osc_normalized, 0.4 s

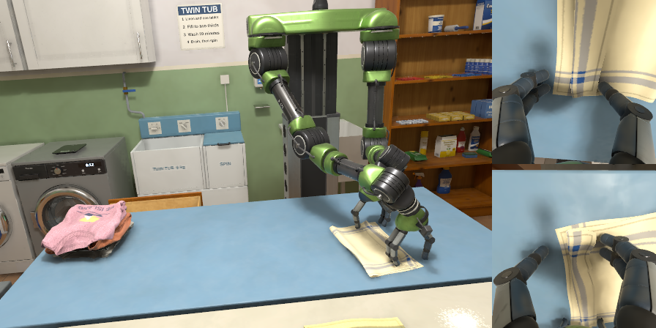R 650 84 867, 8 -1 -100, 8 -100 2, 77, tips 0 -48 145, 12 47 147, -12 46 146. L 432 64 867, 0 0 -100, 9 -100 0, 73, tips 0 46 146, 12 -45 147, -12 -44 146. Base. Camera 1483 -430 1458, -95 7 -31, 9 99 -6

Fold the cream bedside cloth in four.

[0.003, 0.000, 0.031, 0.053, 0.056, 0.001, -0.18, 0.000, 0.000, 0.000, 0.000, 0.000, 0.000, 0.000, 0.000, 0.000, 0.003, -0.001, 0.035, 0.044, 0.014, -0.001, -0.13, 0.000, 0.000, 0.000, 0.000, 0.000, 0.000, 0.000, 0.000, 0.000, 0.000, 0.000, 0.000]
